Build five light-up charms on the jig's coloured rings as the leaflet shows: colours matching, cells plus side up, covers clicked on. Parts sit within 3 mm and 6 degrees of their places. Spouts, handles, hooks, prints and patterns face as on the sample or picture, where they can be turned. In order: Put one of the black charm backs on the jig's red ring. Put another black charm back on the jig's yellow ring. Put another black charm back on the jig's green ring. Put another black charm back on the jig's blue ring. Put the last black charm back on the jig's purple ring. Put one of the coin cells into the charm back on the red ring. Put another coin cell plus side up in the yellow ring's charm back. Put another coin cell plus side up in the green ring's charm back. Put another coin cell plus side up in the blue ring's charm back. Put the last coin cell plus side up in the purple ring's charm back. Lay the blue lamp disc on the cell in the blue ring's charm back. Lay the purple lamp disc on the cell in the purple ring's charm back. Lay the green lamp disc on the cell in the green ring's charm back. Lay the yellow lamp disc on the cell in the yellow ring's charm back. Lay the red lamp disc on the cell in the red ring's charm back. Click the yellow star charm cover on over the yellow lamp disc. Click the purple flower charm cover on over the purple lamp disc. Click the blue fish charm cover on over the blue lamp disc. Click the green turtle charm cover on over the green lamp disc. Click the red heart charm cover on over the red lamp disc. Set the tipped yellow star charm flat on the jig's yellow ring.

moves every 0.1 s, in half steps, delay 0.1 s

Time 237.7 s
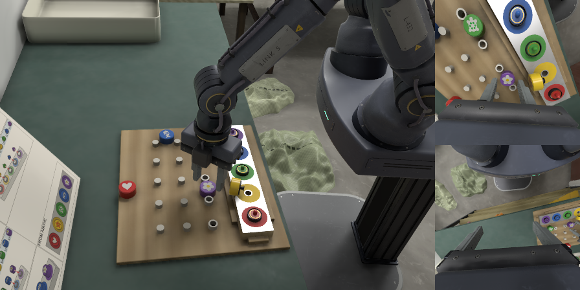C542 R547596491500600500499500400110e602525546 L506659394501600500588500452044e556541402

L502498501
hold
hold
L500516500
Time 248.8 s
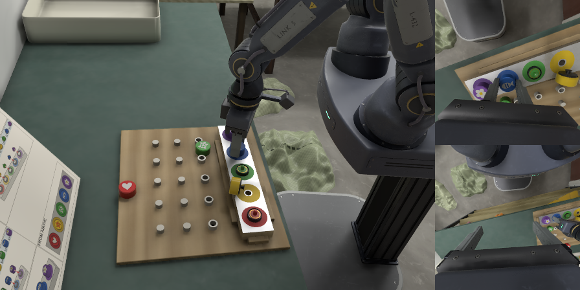C542 R548596491500600500499500400110e602525546 L522659420499600500473499404036e562536403

hold
hold
L500514500
L500502500501500498510
L500500500501500498509
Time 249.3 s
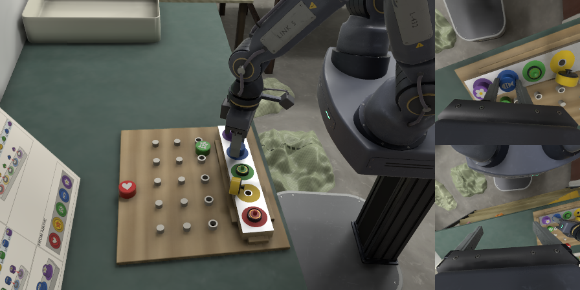C542 R548596491500600500499500400110e602525546 L522659420500600500473499404035e563536403

L500500500
hold
L503494499
L504476500
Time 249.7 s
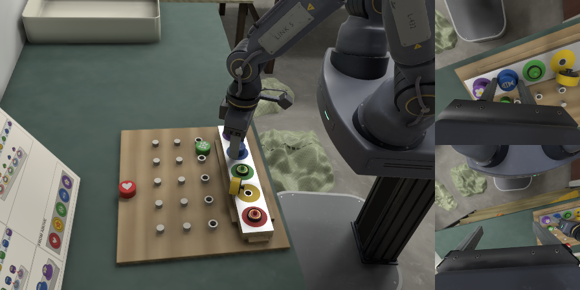C542 R548596491500600500499500400110e602525546 L522659420501600500473500404044e562536403

L499462502
L482470508500510500500
L460488514500522500500
L435508520500534500500
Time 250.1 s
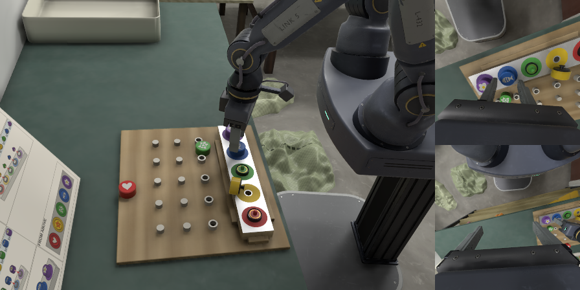C542 R548596491500600500499500400110e602525546 L520654421500600500471500404044e566534402

L420520523500540500500
L428526521500538500500
L446526517499530502500
L473514507501516503500
